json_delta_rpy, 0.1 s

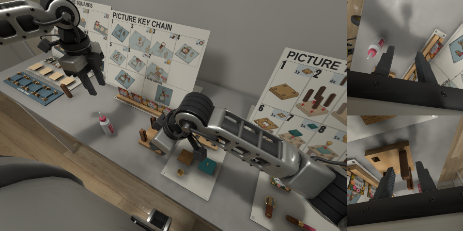R 310 176 55, 4 47 -88, -100 8 0, 40. L 360 421 140, 0 0 -100, 99 17 0, 40. Base. Head 25 50. Camera 110 32 462, 58 27 -77, 42 -91 0

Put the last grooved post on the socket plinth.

{"right": {"position": {"x": 0.0, "y": -1.3, "z": 2.3}}, "left": {"position": {"x": 0.2, "y": 10.5, "z": 2.1}}}
